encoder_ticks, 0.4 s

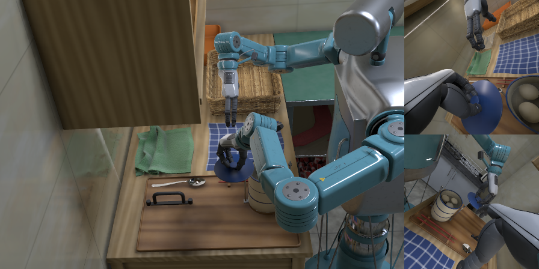R joints 55 38 -29 108 88 -96 -33, 439 -169 253, 0 0 -100, 8 100 0, 96, tips 15 -31 112, 21 124 112, 4 124 113. L joints 92 38 -89 121 59 -64 50, 443 49 223, 1 0 -100, -76 64 0, 17, tips 15 -30 125, 22 -62 125, 4 -61 125. Torso joints 335. Base. Camera 441 1137 1221, 6 -78 -63, -100 -2 -7
2672,2480,1717,3273,3045,951,1678,96,15,-31,112,21,124,112,4,124,113,3099,2476,1030,3429,2718,1316,2617,17,15,-30,125,22,-62,125,4,-61,125,335,0,0,2048

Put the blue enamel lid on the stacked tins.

2672,2480,1717,3273,3045,951,1678,96,15,-31,112,21,125,111,4,125,114,3097,2441,1040,3529,2708,1275,2664,3,17,-50,118,21,-50,121,4,-54,123,336,0,0,2048
